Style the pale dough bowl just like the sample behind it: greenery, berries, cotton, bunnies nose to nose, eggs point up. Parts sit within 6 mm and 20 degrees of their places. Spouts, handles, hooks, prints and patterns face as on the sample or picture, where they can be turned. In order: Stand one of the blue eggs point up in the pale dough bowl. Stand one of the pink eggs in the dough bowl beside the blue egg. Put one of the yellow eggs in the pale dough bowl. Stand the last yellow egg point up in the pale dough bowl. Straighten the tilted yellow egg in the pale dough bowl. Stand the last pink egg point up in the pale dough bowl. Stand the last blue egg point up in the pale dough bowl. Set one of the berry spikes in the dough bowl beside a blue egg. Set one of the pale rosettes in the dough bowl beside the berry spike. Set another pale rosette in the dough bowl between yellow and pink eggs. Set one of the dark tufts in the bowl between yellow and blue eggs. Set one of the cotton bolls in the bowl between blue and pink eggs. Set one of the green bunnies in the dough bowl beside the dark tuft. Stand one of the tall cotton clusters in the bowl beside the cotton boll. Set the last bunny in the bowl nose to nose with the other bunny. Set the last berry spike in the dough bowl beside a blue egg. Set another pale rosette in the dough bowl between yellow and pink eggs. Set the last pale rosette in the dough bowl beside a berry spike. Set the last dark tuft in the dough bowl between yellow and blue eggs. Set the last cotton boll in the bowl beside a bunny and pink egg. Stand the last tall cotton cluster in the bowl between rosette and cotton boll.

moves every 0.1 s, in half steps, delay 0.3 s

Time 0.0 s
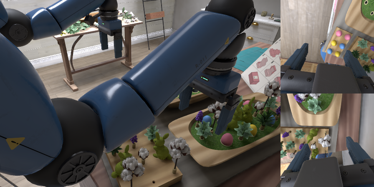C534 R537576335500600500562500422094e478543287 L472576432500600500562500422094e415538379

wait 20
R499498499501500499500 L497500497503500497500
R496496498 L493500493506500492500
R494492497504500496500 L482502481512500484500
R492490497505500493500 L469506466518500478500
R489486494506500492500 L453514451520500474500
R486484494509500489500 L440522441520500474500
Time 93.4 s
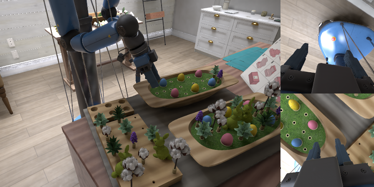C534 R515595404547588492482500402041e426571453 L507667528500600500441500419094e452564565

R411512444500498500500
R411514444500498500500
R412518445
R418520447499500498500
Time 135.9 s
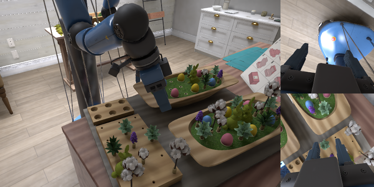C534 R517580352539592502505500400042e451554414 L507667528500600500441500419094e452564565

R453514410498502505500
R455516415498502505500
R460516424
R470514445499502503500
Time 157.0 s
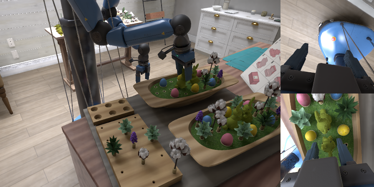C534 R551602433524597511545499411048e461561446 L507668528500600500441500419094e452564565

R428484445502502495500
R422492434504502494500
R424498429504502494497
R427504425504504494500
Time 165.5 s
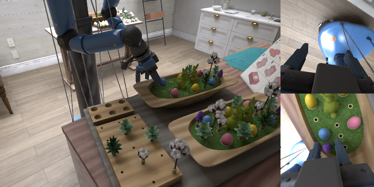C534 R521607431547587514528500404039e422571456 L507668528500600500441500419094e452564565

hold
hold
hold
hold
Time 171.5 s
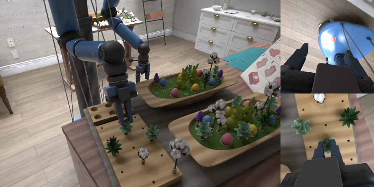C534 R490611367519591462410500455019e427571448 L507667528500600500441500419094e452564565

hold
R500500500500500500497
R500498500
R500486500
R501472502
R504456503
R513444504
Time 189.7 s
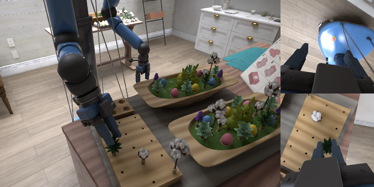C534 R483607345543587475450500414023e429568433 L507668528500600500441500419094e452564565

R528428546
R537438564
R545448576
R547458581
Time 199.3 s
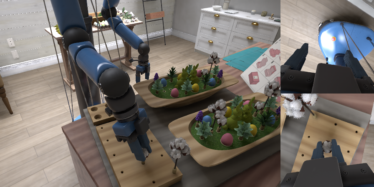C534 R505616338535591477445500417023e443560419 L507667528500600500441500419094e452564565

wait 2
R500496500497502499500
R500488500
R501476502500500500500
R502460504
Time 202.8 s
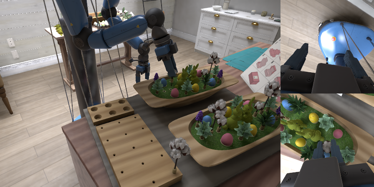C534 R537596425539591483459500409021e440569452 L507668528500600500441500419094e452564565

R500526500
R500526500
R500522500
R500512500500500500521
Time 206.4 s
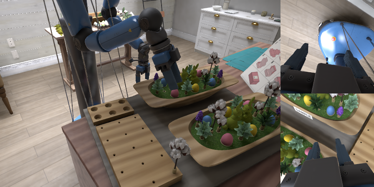C534 R533588389543588480457500410042e445566442 L507668528500600500441500419094e452564565

R490492395496504496500
R491492397496504496500
R491494397497502495500
R491494397497502495500
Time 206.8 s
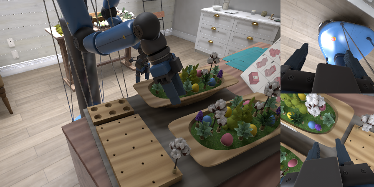C534 R531586365546586477455501411042e448563431 L507667528500600500441500419094e452564565

R491498402497504495500
R492502412496504496500
R494508438
R496510466
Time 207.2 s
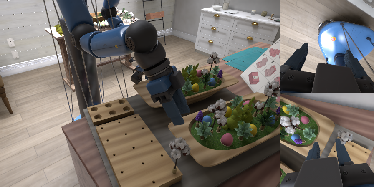C534 R529585342549583475453501412042e451556419 L507667528500600500441500419094e452564565

R498506487
hold
hold
hold
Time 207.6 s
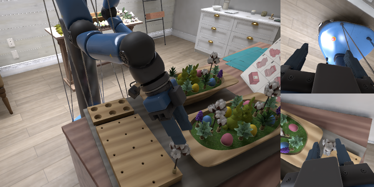C534 R528587330550582473452500412042e453551411 L507667528500600500441500419094e452564565

R502514499499500498497
R502528499
R501532502
R501528502500500500497
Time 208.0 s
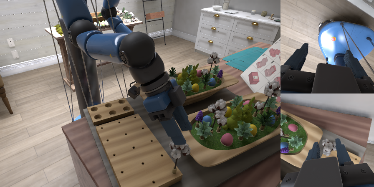C534 R528587330550582473452500412042e453551411 L507667528500600500441500419094e452564565

R500516500
R500504500
hold
R500500500500500500497
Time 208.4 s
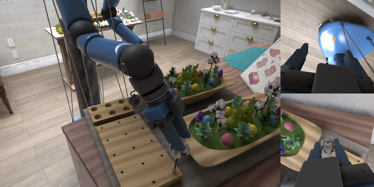C534 R529594330551582473452500412036e452552411 L507667528500600500441500419094e452564565

hold
R500500500500500500497
hold
R500498500500500500497
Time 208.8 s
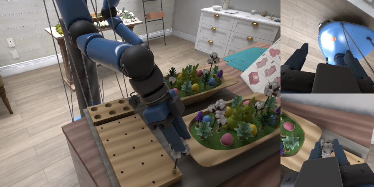C534 R529594330551582473452500412033e452552411 L507667528500600500441500419094e452564565

hold
R500498500500500500497
hold
R500500500500500500497
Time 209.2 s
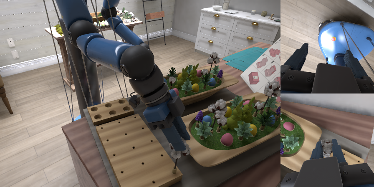C534 R529594330551582473452500412027e452552411 L507668528500600500441500419094e452564565

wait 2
R499500503500500500497
hold
R500500500
hold
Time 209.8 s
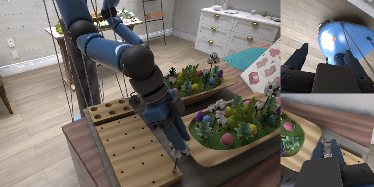C534 R529594330551582473452500412023e453551411 L507667528500600500441500419094e452564565

R500500500500500500497
hold
R500498500
R500488500
R500472500
R501452502501500502500
R502436508
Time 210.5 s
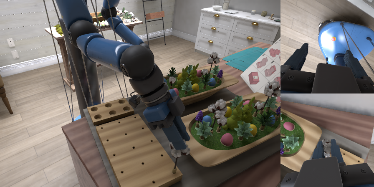C534 R529594330551582472452500412021e452552411 L507668528500600500441500419094e452564565

R511424526500498500500
R519420546500494500500
R523432569502490499500
R527448585502488499500
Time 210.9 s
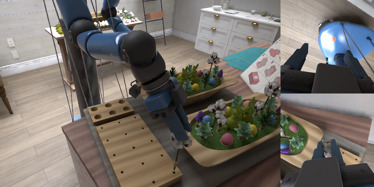C534 R529584331550582473452500412021e453551411 L507667528500600500441500419094e452564565

R526464597500486500500
R523476600500486500500
R518486603500486500500
R513490606500484500500
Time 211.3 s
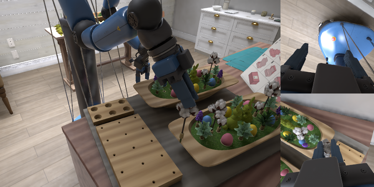C534 R534569345552582476458500409021e455552415 L507668528500600500441500419094e452564565

R509496607502484499500
R505500607502484499500
R497502606501484502500
R493500606501486502500
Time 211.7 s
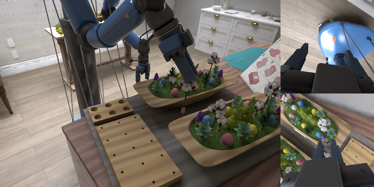C534 R538565368554582481468500405021e455558425 L507668528500600500441500419094e452564565

R488500605500486500500
R481502606502484499500
R476504604502484499500
R474508596500486500500
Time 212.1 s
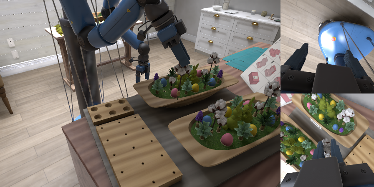C534 R537565391556582488479500402021e451563435 L507668528500600500441500419094e452564565

R477522579500490500500
R481536556501492502500
R489538532
R496532511502498499500
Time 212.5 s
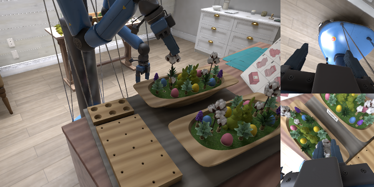C534 R532566414557582494489500401021e443567445 L507667528500600500441500419094e452564565

R501518502
R500506500
hold
hold
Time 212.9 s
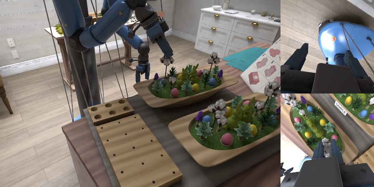C534 R530573422557582496493500400021e436570450 L507667528500600500441500419094e452564565

R500506500
R502514499498500501500
R502520499
R501522502
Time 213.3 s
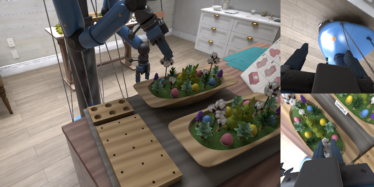C534 R530574422557582496493500400021e435570450 L507668528500600500441500419094e452564565

R500526500
R499526498
R499520498
R500512500500500500522
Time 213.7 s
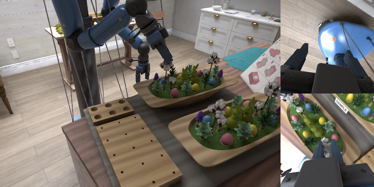C534 R530579422557582496493500400021e433570451 L507668528500600500441500419094e452564565

R500506500
R500502500
hold
hold
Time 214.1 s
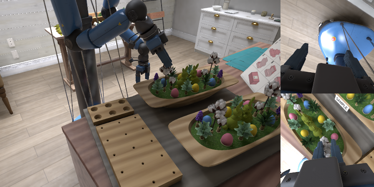C534 R530583422557582496493500400021e431570452 L507667528500600500441500419094e452564565

hold
hold
hold
hold
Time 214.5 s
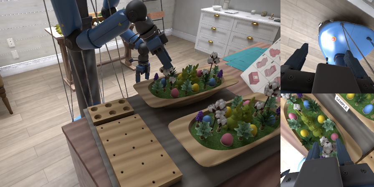C534 R530583422557582496493500400043e431570452 L507668528500600500441500419094e452564565

hold
hold
hold
hold
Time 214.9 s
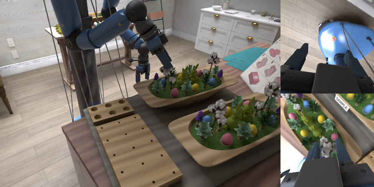C534 R530583422557582496493500400043e431570452 L507668528500600500441500419094e452564565

hold
hold
hold
hold
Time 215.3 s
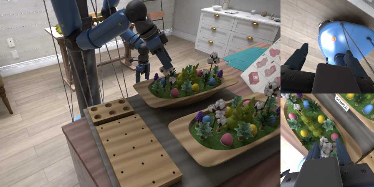C534 R530583422557582496493500400043e431570452 L507667528500600500441500419094e452564565

hold
hold
hold
hold
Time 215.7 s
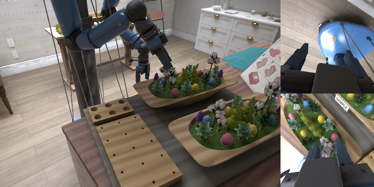C534 R530583422557582496493500400043e431570452 L507668528500600500441500419094e452564565

R500486500
R499470498
R494460483500504500500
R487460462500510500540
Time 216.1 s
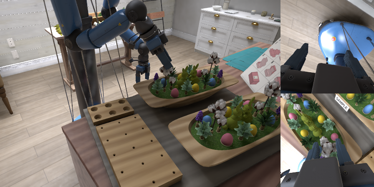C534 R530583422557582496493500400043e431570452 L507668528500600500441500419094e452564565

R477472431500516500540
R470484408500522500540
R469496402500526500540
R470504408500524500536
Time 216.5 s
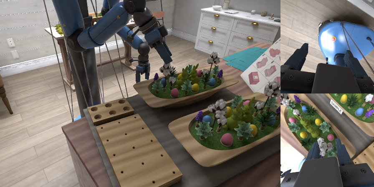C534 R528575416557582493488500401043e434570450 L507668528500600500441500419094e452564565

R478510433500518500500
R487512462500510500500
R495506485
R498502496498502501500
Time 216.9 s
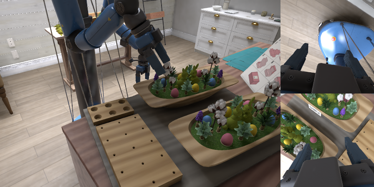C534 R521574395555582484471501404093e436569446 L507667528500600500441500419094e452564565

hold
hold
hold
hold
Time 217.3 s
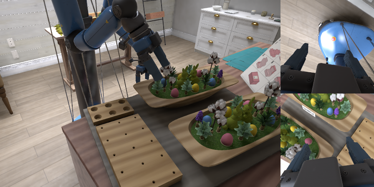C534 R520576392554582482468500405094e435569445 L507668528500600500441500419094e452564565

hold
hold
hold
hold
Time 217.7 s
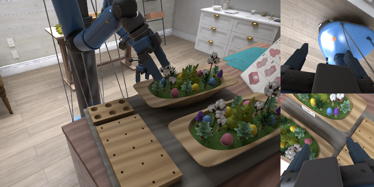C534 R520576392554582482468500405094e435569445 L507667528500600500441500419094e452564565

hold
hold
hold
hold
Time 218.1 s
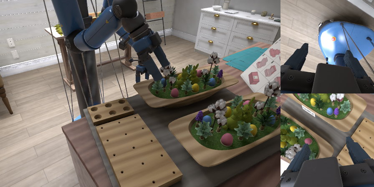C534 R520576392554582482468500405094e435569445 L507668528500600500441500419094e452564565

done
